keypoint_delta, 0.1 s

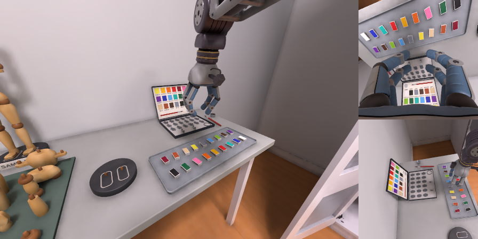R 69 135 398, -5 98 18, -95 1 -30, 32, tips 18 -24 147, 18 24 146, -18 24 146, -18 -24 146. Base. Head 18 24. Camera 303, 0 40 92, 100 0 0

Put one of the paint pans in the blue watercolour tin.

R481555481486494520495494521t500502500i500498500m500498500r500502500 B500500500
